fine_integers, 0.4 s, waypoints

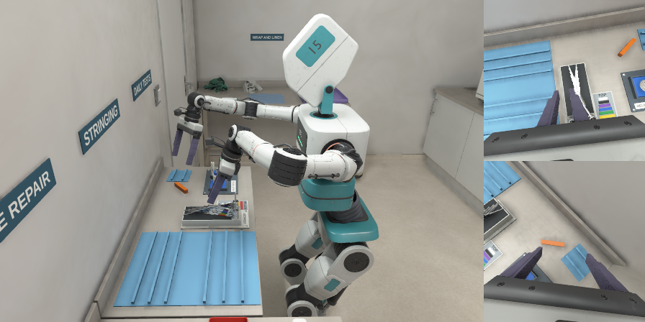R 632 -166 126, 28 23 -93, 62 -78 -1, 112. L 480 169 124, 39 -1 -92, -1 -100 0, 26. Base. Camera 387 1240 778, -1 -90 -43, -100 1 0
63216,-16551,12617,-28063,-9770,-5179,11160,47997,16871,12450,30739,-66,6258,2577,0,0,0

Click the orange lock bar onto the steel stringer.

63357,-11448,9470,-28073,-9790,-5177,11160,50414,27545,13222,30767,-44,6227,2577,-14,0,1
